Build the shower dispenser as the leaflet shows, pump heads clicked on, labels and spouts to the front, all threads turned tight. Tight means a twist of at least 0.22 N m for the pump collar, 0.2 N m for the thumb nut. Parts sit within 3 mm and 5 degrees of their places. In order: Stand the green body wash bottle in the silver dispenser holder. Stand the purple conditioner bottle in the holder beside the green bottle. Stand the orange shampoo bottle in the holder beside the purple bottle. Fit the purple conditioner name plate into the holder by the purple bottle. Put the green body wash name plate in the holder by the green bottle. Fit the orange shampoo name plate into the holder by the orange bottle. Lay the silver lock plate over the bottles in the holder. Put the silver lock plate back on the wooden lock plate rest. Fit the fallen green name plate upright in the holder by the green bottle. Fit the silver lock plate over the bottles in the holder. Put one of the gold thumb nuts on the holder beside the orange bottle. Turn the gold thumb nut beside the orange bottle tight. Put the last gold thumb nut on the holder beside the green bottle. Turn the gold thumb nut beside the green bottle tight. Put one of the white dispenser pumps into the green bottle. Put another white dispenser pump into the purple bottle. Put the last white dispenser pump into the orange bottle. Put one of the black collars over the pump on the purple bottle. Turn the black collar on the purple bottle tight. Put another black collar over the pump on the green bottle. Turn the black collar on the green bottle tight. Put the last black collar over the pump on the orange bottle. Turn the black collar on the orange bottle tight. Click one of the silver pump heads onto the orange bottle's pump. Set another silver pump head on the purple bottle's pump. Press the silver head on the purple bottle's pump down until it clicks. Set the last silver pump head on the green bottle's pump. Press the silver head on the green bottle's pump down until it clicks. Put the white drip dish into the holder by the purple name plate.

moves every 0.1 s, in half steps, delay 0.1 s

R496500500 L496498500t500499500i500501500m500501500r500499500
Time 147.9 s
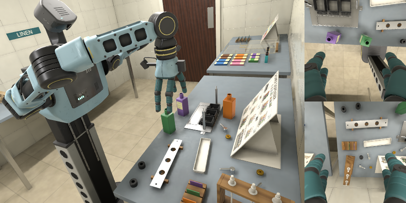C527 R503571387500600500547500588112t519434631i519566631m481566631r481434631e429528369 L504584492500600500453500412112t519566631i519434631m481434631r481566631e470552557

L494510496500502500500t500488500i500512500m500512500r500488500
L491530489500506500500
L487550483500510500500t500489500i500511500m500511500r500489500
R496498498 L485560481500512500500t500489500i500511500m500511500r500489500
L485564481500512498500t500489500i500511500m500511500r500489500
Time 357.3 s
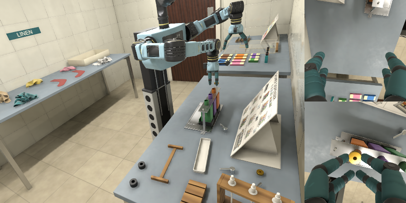C527 R572622520499600499476499403020t519482631i519518631m481508628r481491628e517554469 L618585558500600500409500540112t519566631i519433631m481434631r481566631e618546633

R499516548t500512496i500482493m500491496r500509496
Rt500511496i500483493
Rt500510497i500484494m500494498r500506498
Rt500508498i500486495m500497499r500503499
Ri500487495m500498499r500502499
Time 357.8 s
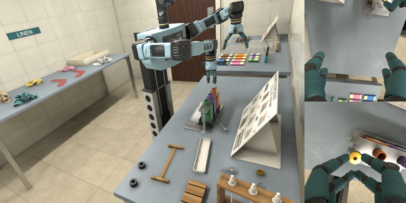C527 R572625531500600500479500402019t519483630i519517631m481506627r481494627e523556474 L618585558500600500409500540112t519566631i519433631m481434631r481566631e618546633

R500500500t500506498i500490497m500501500r500499500
R506510498t500504499i500492498m500503501r500497501
R514522497t500503499i500494498m500504501r500496501
R512526497i500494498m500504501r500496501
R508524499m500503501r500497501
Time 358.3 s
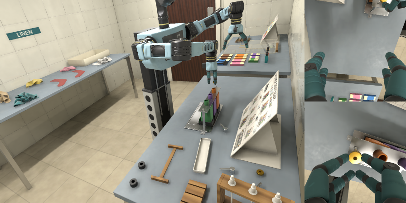C527 R573627531500600500479500402020t519482631i519518631m481508628r481491628e523557475 L618585558500600500409500540112t519566631i519433631m481434631r481566631e618546633

R502518500500502498500t500506498i500491497m500498499r500502499
R498514500500508498500t500509497i500486495m500492497r500508497
R498510502500518500500t500511496i500484494m500490496r500510496
R498508504500526500500
R498506504500524500500t500508498i500486495m500497499r500503499
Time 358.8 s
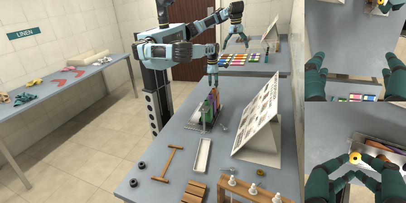C527 R575631531500600500475500403019t519483631i519518631m481506627r481493627e524559475 L618585558500600500409500540112t519566631i519433631m481434631r481566631e618546633

Rt500507498i500488496m500499500r500501500
Rt500506498i500489496m500500501r500500501
Rt500505499i500491497m500502501r500498501
Rt500503499i500493498m500503501r500497501
Ri500495498m500504501r500496501
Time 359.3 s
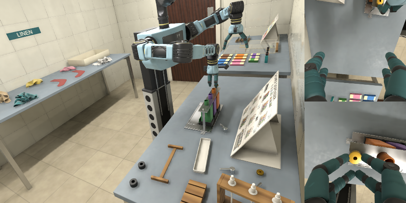C527 R575632531500600500465500406019t519482631i519518631m481507628r481492628e524559476 L618585558500600500409500540112t519566631i519433631m481434631r481566631e618546633

R498500500t500502499i500496499m500505501r500495501
R498504500500500502500m500504501r500496501
R498508500t500505499i500492498m500499500r500501500
R498508500t500509497i500487495m500492497r500508497
R500506504500522500500t500513496i500481492m500486494r500514494
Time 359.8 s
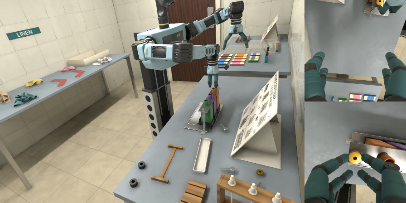C527 R575633531499600500465500406020t519482631i519518631m481512630r481488630e525560476 L618585558500600500409500540112t519566631i519433631m481434631r481566631e618546633

R501504510500564500500t500511496i500482493m500489495r500511495
R507502514500602498500t500508498i500486495m500497499r500503499
R511500517500626500500t500506498i500489496m500501500r500500501
R515500513500636500500t500504499i500491497m500503501r500497501
R517500511500640500500t500503499i500493498m500504501r500496501
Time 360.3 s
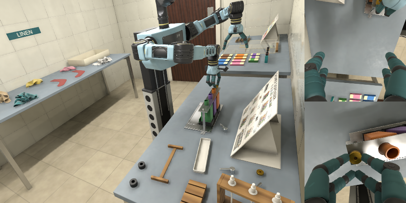C527 R576633533499600500428500431019t519483631i519518631m481506628r481493628e526561478 L618585558500600500409500540112t519566631i519433631m481434631r481566631e618546633

R518500507500640500500t500502500i500494499m500504502r500496502e511502515
R520500503500640498500t500501500i500495499m500504502r500496502e507500510
R518500499500640498500t500502500i500493498m500502501r500498501e505500508
R518500495500640500500i500494498e507502508
R517500489500640500500t500502499i500495498m500501500r500498500
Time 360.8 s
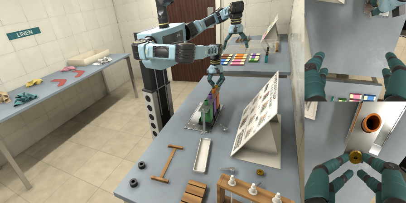C527 R580633534500600501402500521020t518482631i519519631m481511630r481488630e528561480 L618585558500600500409500540112t519566631i519433631m481434631r481566631e618546633

R515500487500640500500i500496499m500502500
R511500483500640500500t500502499i500497499r500498500
R507500480500640500500t500504499i500495499m500499500r500501500
R503500478500640500500t500507498i500490497m500494498r500506498
R499500478498640500500t500511496i500484494m500488495r500512495
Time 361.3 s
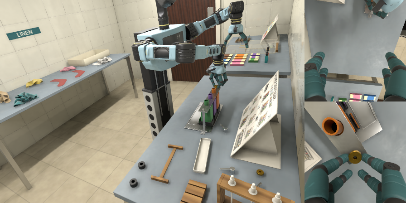C527 R584634531500600501463500593021t518482631i519518631m481513630r481486630e528562480 L618585558500600500409500540112t519566631i519433631m481434631r481566631e618547632

R497500482498616500500t500505498i500492497m500496498r500505498
R497500490500574500500t500499500i500501500m500505502r500495502
R496500496500536500500t500497500i500503500m500509502r500491502
Rt500495500i500505500m500510502r500490502
Rt500494500i500507500m500512501r500489501
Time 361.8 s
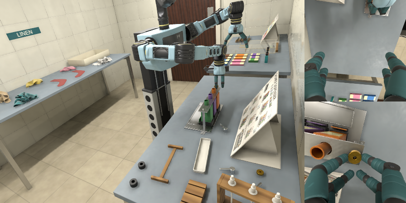C527 R584634528500600500531500595023t518480631i519519631m481511629r481489629e527562479 L618585558500600500409500540112t519566631i519433631m481434631r481566631e618547632

Ri500504500r500491501
R496498500t500498500m500507501
Rr500496501
Rt500501500
hold
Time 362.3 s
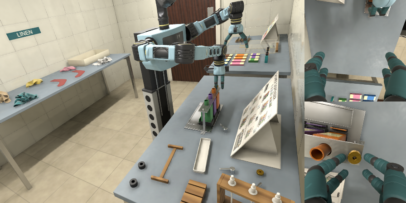C527 R584634528500600500533500594033t518475631i519524631m481523631r481477631e527562479 L618585558500600500409500540112t519566631i519433631m481434631r481566631e618547632

Rm500501500r500499500
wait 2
R497498508500456500500
R499498514500412500500
R497498520500378500500
R495498522500366500500
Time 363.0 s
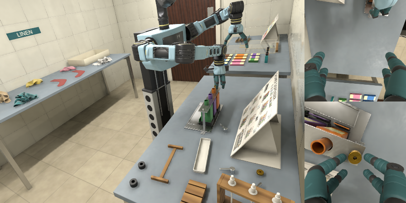C527 R584634529500600500506500600033t518476631i519524631m481524631r481475631e527562480 L618585558500600500409500540112t519566631i519433631m481434631r481566631e618547632

R491498521500362500500
R487498519500360500500
R481498517500360500500
R479498513500360500500
R477498509500360500500
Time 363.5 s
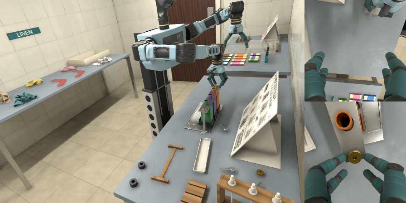C527 R582633533500600500421500562032t518476631i519524631m481524631r481475631e529562481 L618585558500600500409500540112t519566631i519433631m481434631r481566631e618547632

R476498506502358500500
R476498500502358500500
R474500496500358500500
R476500492500360500500
R477500488500360500500t500505500i500495500m500495500r500505500
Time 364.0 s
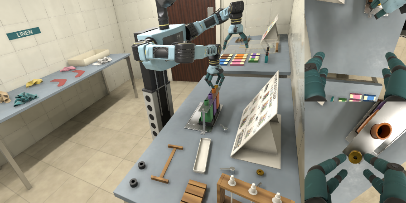C527 R578633534500600500405500468032t518476631i519524631m481524631r481475631e527561479 L618585558500600500409500540112t519566631i519433631m481434631r481566631e618547632

R481498487500360500500
R483498485500366500500t500505500r500505500
R489498487500402500500t500505500i500495500m500495500r500505500
R494500494500452500500t500505498i500492497m500492497r500509497
R500500504500520500500t500518492i500472487m500474488r500527487
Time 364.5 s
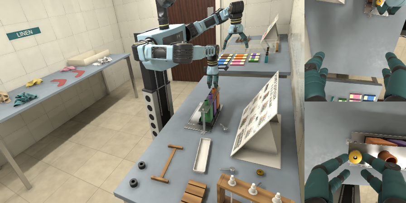C527 R575633531500600500462500407022t518481631i519520631m481518631r481482631e525560476 L618585558500600500409500540112t519566631i519433631m481434631r481566631e618547632

R503500510500578500500t500528484i500459472m500461474r500539473
R509498515500616500500t500529483i500457470m500467475r500533475
R513498515500634500500t500528485i500458472m500472480r500527480
R515496511500640498500t500527486i500459473m500473481r500526481
R517498509500640498500m500474482
